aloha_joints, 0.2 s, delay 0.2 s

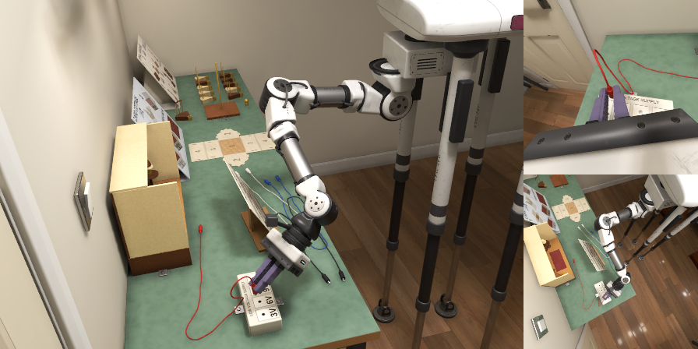R joints -10 104 -112 100 -138 67 102, 689 502 926, 72 36 -59, 46 -89 2, 11. Torso joints 645. Base. Camera 697 1276 1680, -4 -86 -52, -99 9 -7
[-0.171, 1.816, -1.962, 1.752, -2.410, 1.167, 1.788, 0.10, 0.645, 0.000, 0.000, 0.000]

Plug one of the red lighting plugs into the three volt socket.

[-0.278, 1.765, -2.000, 1.714, -2.543, 1.319, 1.937, 0.00, 0.645, 0.000, 0.000, 0.000]
